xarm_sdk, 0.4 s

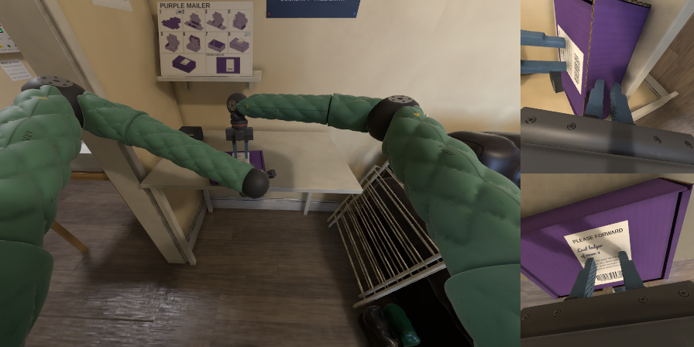R 788 121 85, -25 -3 -97, 11 -99 0, 35. L 683 108 48, 77 32 -55, -57 -6 -82, 12. Base. Camera 150 6 496, 78 4 -62, 5 -100 0
right.set_servo_cartesian([788.5, 121.0, 84.7, -180.0, 14.4, 6.1])
right.set_gripper_position(268)
left.set_servo_cartesian([683.2, 107.5, 48.3, -123.9, 7.8, -72.7])
left.set_gripper_position(91)
base.move(0.0, 0.0, 0.0)

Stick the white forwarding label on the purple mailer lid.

right.set_servo_cartesian([750.2, 117.6, 81.6, -180.0, 15.0, 6.1])
left.set_servo_cartesian([684.6, 108.4, 48.1, -124.0, 8.0, -72.6])
left.set_gripper_position(94)
